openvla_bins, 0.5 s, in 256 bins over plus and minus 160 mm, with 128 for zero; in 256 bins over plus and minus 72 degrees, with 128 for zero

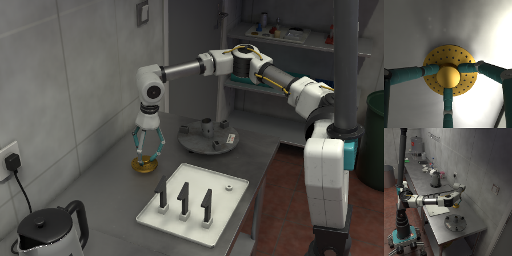R -173 112 1524, -13 85 52, 70 45 -55, 34, tips 0 -22 199, 21 12 199, -21 12 199. Base. Camera 897, 2 -87 -50

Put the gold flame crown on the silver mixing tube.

129 112 119 128 128 128 29 128 128 128 128 128 128 128 128 128 128 128 128
